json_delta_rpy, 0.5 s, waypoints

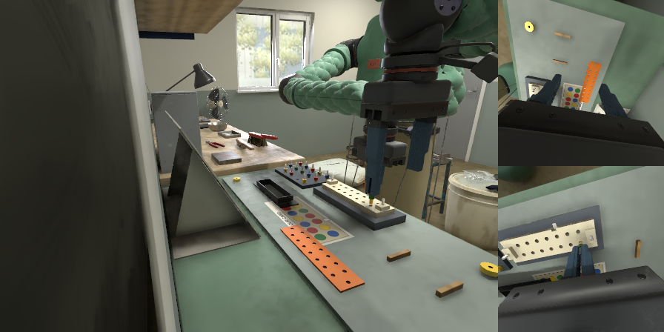R 747 378 947, 0 0 -100, 20 98 0, 5. L 921 513 1072, 0 0 -100, 98 -20 0, 72. Base. Camera 1299 706 1193, -50 -81 -30, -84 54 -3

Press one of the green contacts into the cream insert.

{"right": {"position": {"x": 0.1, "y": 0.5, "z": -3.7}, "rotation": {"roll": -0.1, "pitch": 0.0, "yaw": 0.0}, "grip": 0.00}, "left": {"position": {"x": -0.4, "y": 0.7, "z": -0.1}}}
